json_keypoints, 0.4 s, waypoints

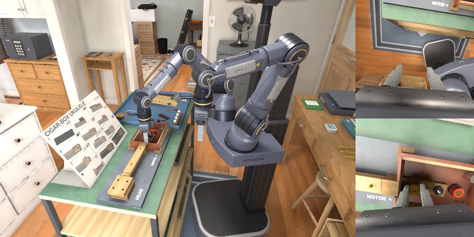R 515 52 912, 0 0 -100, -10 -100 0, 24. L 301 330 1116, 0 0 -100, -30 -96 0, 58. Base. Camera 480 1031 1606, -11 -85 -51, -99 14 -2
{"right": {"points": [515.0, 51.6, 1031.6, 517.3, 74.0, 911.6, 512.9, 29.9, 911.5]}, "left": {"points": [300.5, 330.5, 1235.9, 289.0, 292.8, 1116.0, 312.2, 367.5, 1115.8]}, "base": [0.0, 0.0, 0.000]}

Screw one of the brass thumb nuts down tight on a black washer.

{"right": {"points": [514.5, 51.2, 1031.1, 530.5, 60.8, 911.1, 498.7, 42.4, 911.0]}, "left": {"points": [300.7, 330.5, 1235.8, 289.2, 292.7, 1115.9, 312.4, 367.5, 1115.7]}, "base": [0.0, -0.1, -0.001]}
